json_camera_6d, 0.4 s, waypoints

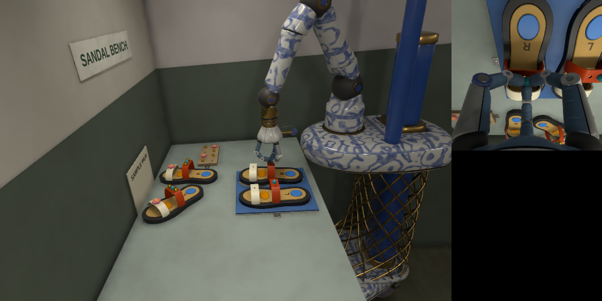R 172 40 1125, 9 89 44, -53 41 -74, 9, tips 0 -13 132, 11 6 132, -10 5 132. Base. Camera 638, -9 -89 -44
{"arm": {"position": [0.172, 0.040, 1.125], "rotation": [0.842, 0.165, -0.514, -0.532, 0.415, -0.738], "gripper": 0.009, "thumb": [0.000, -0.013, 0.132], "index": [0.011, 0.006, 0.132], "middle": [-0.010, 0.005, 0.132]}, "base": [0.000, 0.000, 0.000]}

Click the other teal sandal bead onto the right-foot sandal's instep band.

{"arm": {"position": [0.172, 0.046, 1.129], "rotation": [0.842, 0.165, -0.514, -0.532, 0.415, -0.738], "gripper": 0.000, "thumb": [0.000, -0.007, 0.129], "index": [0.004, 0.001, 0.127], "middle": [-0.004, 0.002, 0.128]}, "base": [0.000, 0.000, 0.000]}
